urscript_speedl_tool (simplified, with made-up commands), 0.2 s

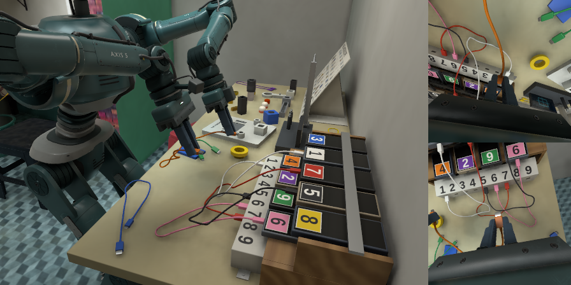R -47 337 642, 40 91 -12, -29 0 -96, 15. L 47 358 793, 37 91 -17, 25 8 97, 11. Base. Camera 503, 0 45 89, 100 -1 0

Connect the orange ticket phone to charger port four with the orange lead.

right: speedl(in_tool([-0.009, -0.004, 0.023, -0.03, 0.00, 0.06]), a=5)
right: rq_move(254)
left: speedl(in_tool([-0.013, 0.027, 0.000, -0.17, -0.06, 0.29]), a=5)
left: rq_move(255)
set_base([0.000, 0.000, 0.00])
